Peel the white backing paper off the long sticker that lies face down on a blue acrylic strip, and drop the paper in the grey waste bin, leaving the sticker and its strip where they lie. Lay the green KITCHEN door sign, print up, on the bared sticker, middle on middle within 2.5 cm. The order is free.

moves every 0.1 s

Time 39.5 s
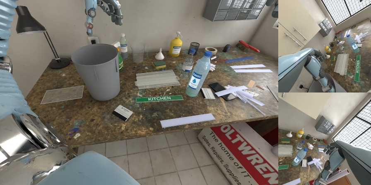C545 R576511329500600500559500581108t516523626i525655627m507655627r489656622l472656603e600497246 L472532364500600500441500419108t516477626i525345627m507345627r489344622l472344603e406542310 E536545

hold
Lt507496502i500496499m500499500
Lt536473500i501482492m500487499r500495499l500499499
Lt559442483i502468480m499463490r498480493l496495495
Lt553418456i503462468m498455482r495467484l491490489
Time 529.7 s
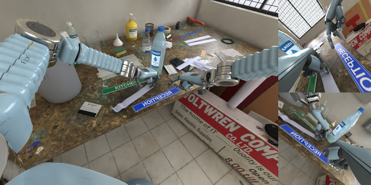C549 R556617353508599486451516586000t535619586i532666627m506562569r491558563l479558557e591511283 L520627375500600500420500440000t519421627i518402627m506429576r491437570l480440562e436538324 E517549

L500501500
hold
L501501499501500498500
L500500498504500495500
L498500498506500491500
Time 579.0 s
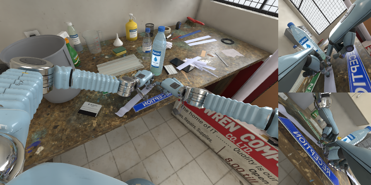C549 R537629363509597524444485582000t535619586i531666627m506562569r491558563l479558557e602565270 L516626375511598518448521417002t517430628i517391627m506432582r491437571l480439563e425558316 E517549

L499501501500492500500
L500500501499492500500t498504498
Ri500500501 L500500501498496501500t498504498
Ri499500501
Lt498504499
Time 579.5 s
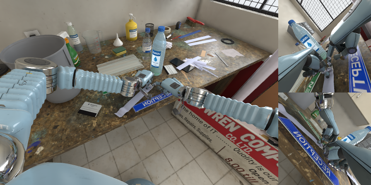C549 R537629363509597524444485582000t535619586i533667627m506562569r491558563l479558557e602565270 L515626376509598517455519413007t516433626i516387627m506431581r491437571l480439563e427559316 E517549

L500500499
Lt498505499
hold
Ri499499501 Lt498506499
hold
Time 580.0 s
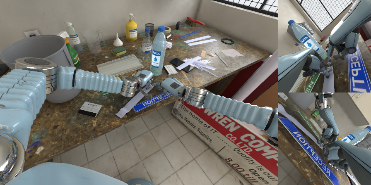C549 R537629363509597524444485582000t535619586i532667627m506562569r491558563l479558557e602565270 L516626376509598517455519413008t516433626i516387627m506431581r491437571l480439563e427559316 E517549

Ri499498500
Ri499498500 Lt498506499
L500500500499500501500
L501501501496500502500t499507500
L501501502493500503500
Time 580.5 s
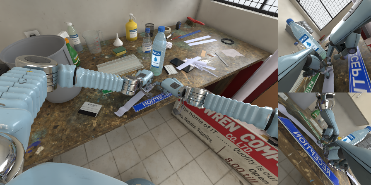C549 R537629363509597524444485582000t535619586i531666627m506562569r491558563l479558557e602565270 L516626376507599514455516412009t516434626i516387627m506431581r491437571l480439563e428557317 E517549

Ri500500501 L501501501494500503500t499506500
hold
hold
Ri500499501 Lt498503499
hold
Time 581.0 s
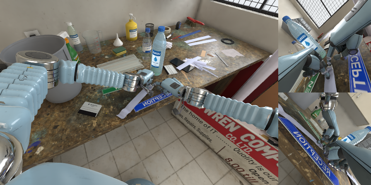C549 R537629363509597524444485582000t535619586i532667627m506562569r491558563l479558557e602565270 L516627376505599509454510412010t516436627i516387627m506431581r491437571l480439563e429555319 E517549

hold
Lt499503499
hold
Ri500498500
Lt499499500i500502500
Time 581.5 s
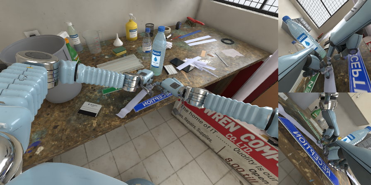C549 R537629363509597524444485582000t535619586i532666627m506562569r491558563l479558557e602565270 L516627376505599509454510412009t516435627i516387627m506431581r491437571l480439563e429555319 E517549

L499500499t500497500i501505500m501501497r499500497l500500497
L499501498t500498500i500502500m501500500r499500500l501500500
L499501498501500500500t500495499i501505499m500500498r500500498l501500498
Ri500500501 L499500498501500499500t500491499i501509499m500501496r500500496l501500497
Lt500493499i501507499r500500496
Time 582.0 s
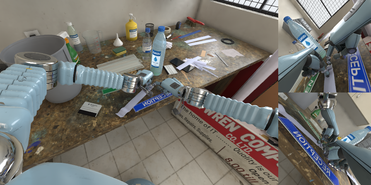C549 R537629363509597524444485582000t535619586i532667627m506562569r491558563l479558557e602565270 L515627375505599510455511412000t517429626i517395627m507431579r491437568l479439559e428555318 E517549

Lt499495501i500503500m500501496r500500496l501500496
Lt499501502i499498501r500500496l501500497
Lt498502501i499497501m501501496
Ri500499500 Lm501500497r499499501l501500501
Lt498499499i500504500m501499499r499499504l501500504
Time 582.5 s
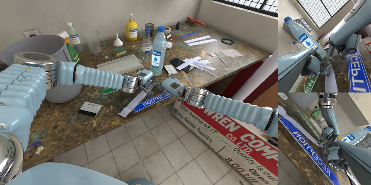C549 R537629363509597524444485582000t535619586i532667627m506562569r491558563l479558557e602565270 L515626375506599510455511412000t518427627i516392628m506433577r491437565l479439557e428555318 E517549

Lm501498501r499499505
Ri501500500 L500502500501500500500r500500503l500500502
L499501498504500498500t498500500i500501500m501499502r500500502l501500502e496505497
L498500497507500497500t498503501i500499500m500499503r500500502l501500502
L499500497505500498500t498504501i500498500r500500502
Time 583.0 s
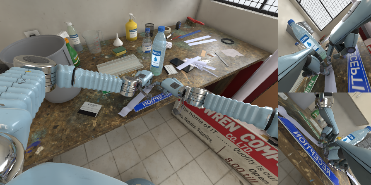C549 R537629363509597524444485582000t535619586i532667627m506562569r491558563l479558557e602565270 L515626374508598516455518413000t518426627i516394628m506432579r491437570l479439562e427557317 E517549

L499501499502500499500t498504501i500498500l501500502
L500502500t497504501m501500502
Ri500499501
Lt497504500
Ri499499501 L499503499502500499500t498501500i500502499
L498503497507500497500t499498499i501505499m500500499r500500498l500500498
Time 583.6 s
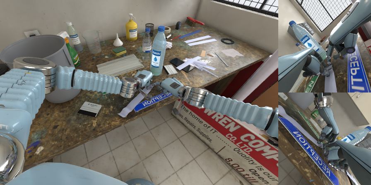C549 R536629363509597524444485582000t535619586i532667627m506562569r491558563l479558557e602565270 L515626375509598518455520413001t517429628i516392628m507431580r491437572l480439563e426559316 E517549

L497502496508500496500t500494497i501509499m500501496r500501496l501500496
Li500506500
Lt499497499m500501496r500500496l501500496
Lm501501496r499500496l501500497
L500500500l500500497
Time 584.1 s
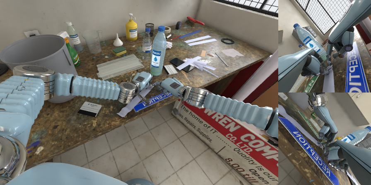C549 R537629363509597524444485582000t535619586i531667627m506562569r491558563l479558557e602565270 L515626374513596525456528415000t518424626i517398627m507432577r491438567l480439558e424563313 E517549

Lm500501498r499499499l501500500
L500500500501500499500i500500501m500501500r500499501l501500502
L500498499504501498500t499500500m500501501r500499502
Ri501499500 L500496500506502497500i500499500r500499502l501500502
L502492502504504498500t499499500i500498499m500500502r500500502l501500502
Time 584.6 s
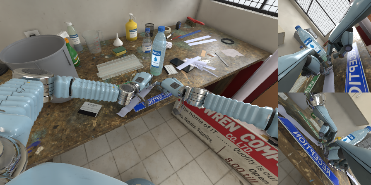C549 R537629363509597524444485582000t535619586i532667627m506562569r491558563l479558557e602565270 L515625374516594529455533417000t518425626i517397628m507431577r491437567l479439559e423565312 E517549

L503490504501506499500t498506502i499494500m500500503r500500503l500500502
L503491504500507500500t498510501i499492500m500499503l500500502
L502494502500506500500m500500502r500500503l501500502
L500497500500504500500t499506500m500500502l501500502
Lt500500499m500501502
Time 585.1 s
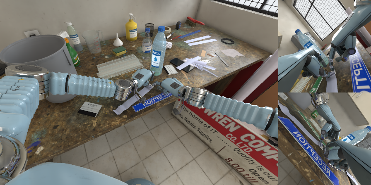C549 R537629363509597524444485582000t535619586i532667627m506562569r491558563l479558557e602565270 L516622375519594528447534422008t516434627i516389628m507430580r491437571l479439562e421561312 E517549

Lt500497500
Lt501497498
Ri500499501 Lt500495498
Lt499498498
Lt499499499
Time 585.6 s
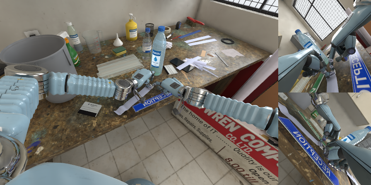C549 R537629363509597524444485582000t535619586i532667627m506562569r491558563l479558557e602565270 L516622375519594528447534422008t517434627i516388627m507430582r491437572l479439562e421561312 E517549

Ri499499500
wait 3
L500502501t499497501i500503500
Ri500500501 L499504502t500498500i501503500m500501499r499500499l501500499
Lt500498500i500502500m500501500r499500500l501500500e501500501
L500501500t500499500i500501500
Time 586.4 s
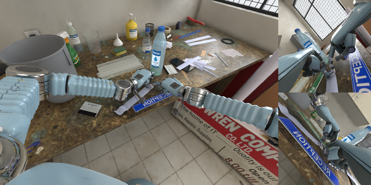C549 R537629363509597524444485582000t535619586i531667627m506562569r491558563l479558557e602565270 L516623376519594528447534422006t517433627i516391628m507430581r490437571l479439562e421562312 E517549

Ri501499501 L500502500501500499500
L500505500502500499500
L499506499502500499500
L499506499502500499500t499499500
L500504499501500499500
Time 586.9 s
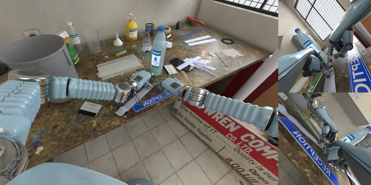C549 R537629363509597524444485582000t535619586i532667627m506562569r491558563l479558557e602565270 L516625376521593531447537424004t518432627i516391628m507431582r490437572l479439562e421565311 E517549

Ri500498500 Lt498499501
hold
L500502500t498500500
hold
Lt497502500
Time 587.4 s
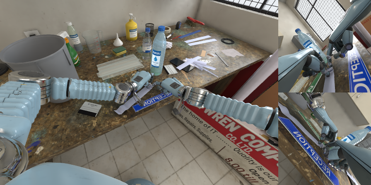C549 R537629363509597524444485582000t535619586i532666627m506562569r491558563l479558557e602565270 L516625376521593531447537424001t517429628i516391628m506432582r490437572l479439562e421565311 E517549

Lt497502500
Ri500500501
L500502501
L501502502
L502502502
Lt497502500
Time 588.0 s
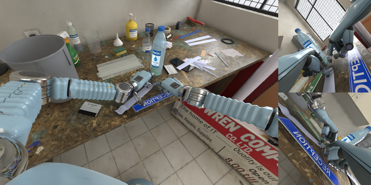C549 R537629363509597524444485582000t535619586i532667627m506562569r491558563l479558557e602565270 L516625376521593531447537424002t517430628i516391628m506432582r490437572l479439562e422566311 E517549

Ri500499500 Lt497501500
L500502500t497500499
Lt498499499
Lt498498499
hold
hold
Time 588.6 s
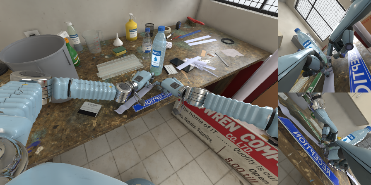C549 R537629363509597524444485582000t535619586i532667627m506562569r491558563l479558557e602565270 L516625376521593531447537424002t516429627i516391628m506431582r490437572l479439562e422566311 E517549

L501501501
L502501503t498499500
hold
Lt498500500
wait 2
Lt498500500
Lt498499500
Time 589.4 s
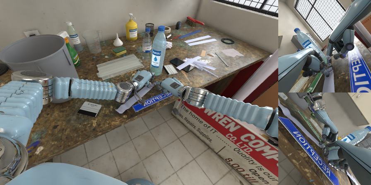C549 R537629363509597524444485582000t535619586i531667627m506562569r491558563l479558557e602565270 L517625377521593531447537424001t516429627i516391628m506431582r490437572l479439562e422566311 E517549

L498501498
L497501496t498498500
Ri501500501 L496500495t499497499
L497500495t499497499
Lt499500500
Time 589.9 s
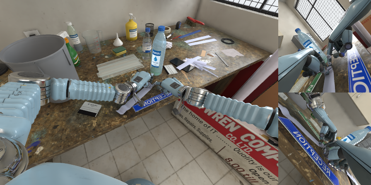C549 R537629363509597524444485582000t535619586i532667627m506562569r491558563l479558557e602565270 L515625375521593531447537423000t517423626i516391628m506432582r490437572l479439562e420566310 E517549

Lt499505501
Ri500498500
Lt499505501
Lt498505501
Lt499503501
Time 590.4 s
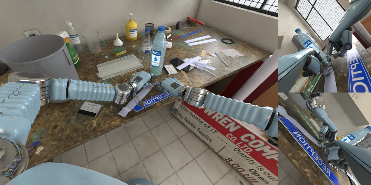C549 R537629363509597524444485582000t535619586i532666627m506562569r491558563l479558557e602565270 L516625375521593531447537424000t517427627i516391628m506432582r490437572l479439562e420566310 E517549

Lt498505500
Lt499500499
Lt498501499
L500501501498500502500t499500499
Ri500500501 L501501502493500505500
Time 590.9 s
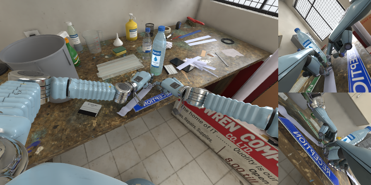C549 R537629363509597524444485582000t535619586i532666627m506562569r491558563l479558557e602565270 L516625375519594528447534423000t517427626i516391628m507431581r490437572l479439562e421565311 E517549

L502501503490500507500e510473516
L502501503489500507500t499502501
L501501502491500506500t499501500
hold
Lt500501500
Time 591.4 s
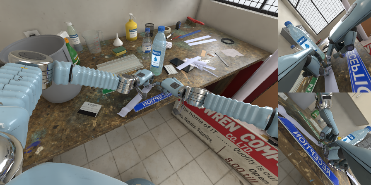C549 R536629363509597524444485582000t535619586i532667627m506562569r491558563l479558557e602565270 L516626376510598515444518419000t516427625i516391628m507431581r490437572l479439562e425554317 E517549

Ri500498500
Lt500504501
Lt500499500
Lt500501500
Lt500498500
Lt500503501
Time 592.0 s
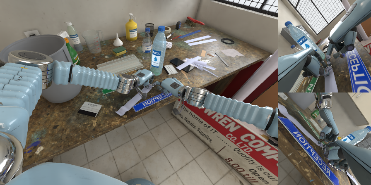C549 R537629363509597524444485582000t535619586i532666627m506562569r491558563l479558557e602565270 L516626376510598515444518419000t517428625i516391628m507431581r490437572l479439562e425554317 E517549

Ri500500501 L500500500499500501500t500500499
L501501500496500503500t500500499
L501502500494500504500t499500500
L502501501494500504500t500499501
L501501501495500504500t500502502
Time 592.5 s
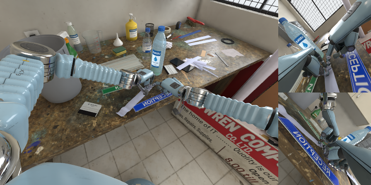C549 R537629363509597524444485582000t535619586i532667627m506562569r491558563l479558557e602565270 L516627376505600507444508418000t516427626i516391628m507431581r490437572l479439562e428549320 E517549

Lt500504501
L500501500499500501500
hold
Lt500499499
Lt500500499
Ri500498500 Lt500496502i500502500
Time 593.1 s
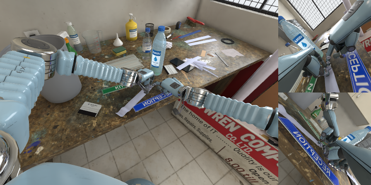C549 R537629363509597524444485582000t535619586i532667627m506562569r491558563l479558557e602565270 L516627376503600505444506418001t517429625i516391628m507431581r490437572l479439562e430547321 E517549

L500500500501500499500t500496501
L500501500t500495500i500501500
Ri499499501 L501502501501500499500t500494498i500503500m500501499r500499499
L501502502502500499500t500493498i501507499m501501496r500500497l501500497
Lr500500496
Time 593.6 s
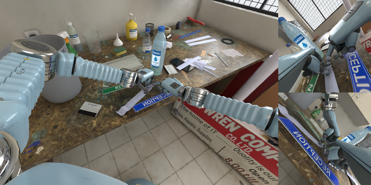C549 R537629363509597524444485582000t535619586i531666627m506562569r491558563l479558557e602565270 L516626376504600507444508418000t517425627i517394627m507429580r491437570l479439561e429548320 E517549

Li500504499m500501496r500500496l501500496
Ri500499501 Lt499497499i500502500m500501496r500500496l501500497
Lm500501496r500500496l501500497
L500501500t499498500i500501500m500501496
Lt499499500i500501500m500502497r499499499l501500500
Lm500503498r499499501l501500502
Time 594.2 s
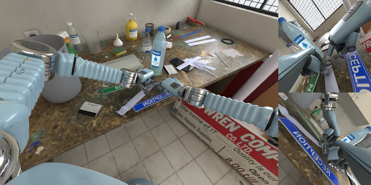C549 R537629363509597524444485582000t535619586i532667627m506562569r491558563l479558557e602565270 L516626376504600507444508418000t517424627i517394627m507428577r491438565l479439557e429548320 E517549

Lt499497499i500503500
Lt500495498i501505499m501502497r500499499l501500499
Lt500494498i501506499m501501496r500500496l500500497
L500501500501500499500i501507498
Ri500499500 L501501501502500498500m500501496r499500496l500500497
Ri500499500 L501500501502500498500m500501496r499500497l500499497
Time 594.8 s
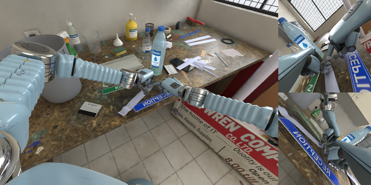C549 R537629363509597524444485582000t535619586i532666627m506562569r491558563l479558557e602565270 L516627376506600508444510418000t518422626i517397627m507428576r491438562l479438555e429550320 E517549

L501500501503500499500t499496498m500501496r500499497l501499497
Ri500500501 L501501501503500499500m500501496r500499498l501499497
Ri500500501 Lt499496499i500503500m500501496r500499498l500500497
L500500500t499498500i499500501r499498498l500500499
Lr499498500l501501501
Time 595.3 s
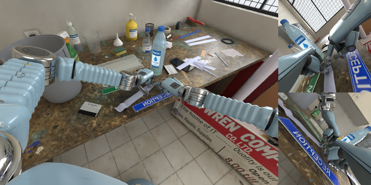C549 R537629363509597524444485582000t535619586i531667627m506562569r491558563l479558557e602565270 L517627377507599511444513418000t517420626i517398627m507427572r491437558l478437551e428552319 E517549

Ri501499500 Li500501500m500503499r499499502l501501502
Lt500495498i501506499
Li501505499m500502498r500499500l501500500
Lt499495499i500503500r500499498
Lt499494498i500505499l501500499
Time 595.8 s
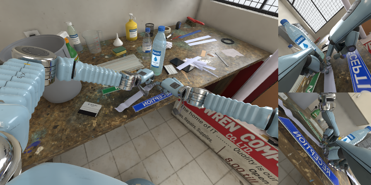C549 R537629363509597524444485582000t535619586i532667627m506562569r491558563l479558557e602565270 L517627377507599511444513418000t517420626i517399627m507427571r490435559l479438552e428552319 E517549

Lt500493498i501506499
L500501501500500499500t499494498i500504499l500500499
L500500501501500499500t499495498
L500500501503500498500
L501500501504500497500t499495498i501504499
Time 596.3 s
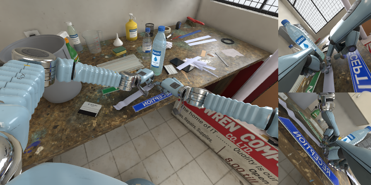C549 R537629363509597524444485582000t535619586i532667627m506562569r491558563l479558557e602565270 L517626377509599513444516419000t518419626i517400627m507426571r490435558l478438551e427553318 E517549

Ri501499501 L501501500504500497500t499494498i501506499
L500501500504499497500e498508497
Lm501502498
L500501500501500500500i501506499
Lt499493498
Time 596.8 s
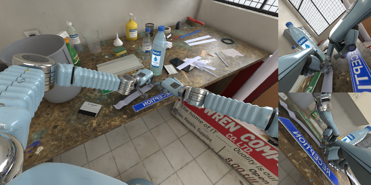C549 R537629363509597524445485582000t535619586i532667627m506562569r491558563l479558557e602565270 L517626378512598518445522419000t518419626i518401627m507425570r490435558l478438551e426556317 E517549

Lm500503499
Lt499493497
Lt499492497i501507499
Ri500499500 Lt499492497i501507498
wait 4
Ri501499500
L500500499t499490496i501509498
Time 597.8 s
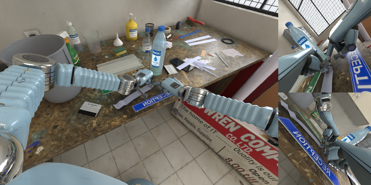C549 R537629363509597524444485582000t535619586i532666627m506562569r491558563l479558557e602565270 L517626378512598518445522419000t518418626i518402627m507425570r490435558l478438551e426556317 E517549

L499498498t499489495i501511497
L498497498
Ri500499501
hold
hold
Ri499499501 L500499500
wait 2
L498498497
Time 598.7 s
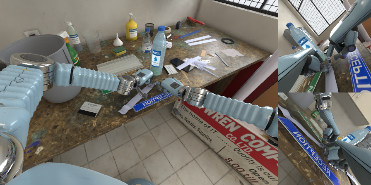C549 R536629363509597524444485582000t535619586i532667627m506562569r491558563l479558557e602564270 L517626377512598518445522419000t518418625i517402627m507427570r490435558l478438551e426556317 E517549

Ri499498502 L496497496
hold
L499499499
hold
Ri500499500
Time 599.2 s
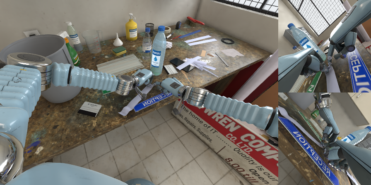C549 R536629363509597524444485582000t535619586i532667628m506562569r491558563l479558557e602564270 L516625376512598518445522419000t518417625i517402627m507427570r490435558l478438551e424555316 E517549

hold
hold
L497498497
Ri500498501 L495497495
hold
L499499499
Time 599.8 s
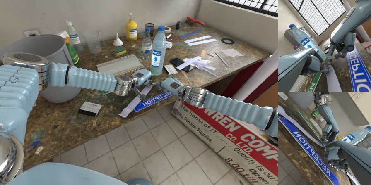C549 R537629363509597524444485582000t535619586i532666627m506562569r491558563l479558557e602564270 L514624375512598518445522419000t518417625i517402627m507427570r490435558l478438551e423554316 E517549

hold
hold
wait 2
R502497501499500502500i499500500
R505494502498500504500
R510492502496500506500
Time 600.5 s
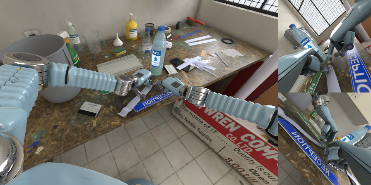C549 R537628363507597523445485582000t535619586i531666627m506562569r491558563l479558557e603563270 L514624375512598518445522419000t518417625i517402627m507427570r490435558l478438551e423554316 E517549

R512492502495500508500i500501500
R509494502497500506500
Ri501500500
hold
hold
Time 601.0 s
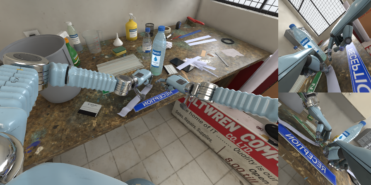C549 R541626364499598518446484583000t535619586i532666627m506562569r491558563l479558557e604557271 L514624375512598518445522419000t518417625i517402627m507427570r490435558l478438551e423554316 E517549

hold
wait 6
R509497498499500502500 L502492497500502500500
R519494496498500504500 L505485495500504500500
R523492495497500505500 L508484493500505500500
R522493494497500505500 L509488492500506500500
